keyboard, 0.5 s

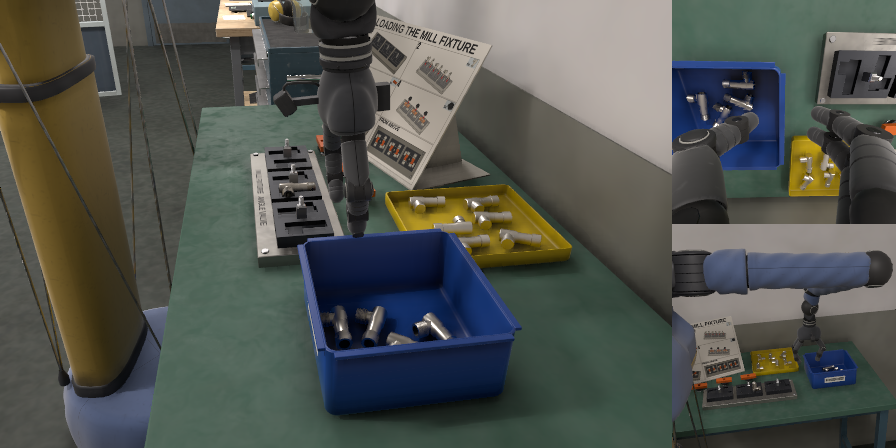R 22 316 645, 6 100 4, -11 -3 99, 67, tips 0 -45 177, 15 45 178, -15 44 178. Base. Camera 456, 0 47 88, 100 0 0

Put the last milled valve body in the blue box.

> a36 r1 w108 q34 x1
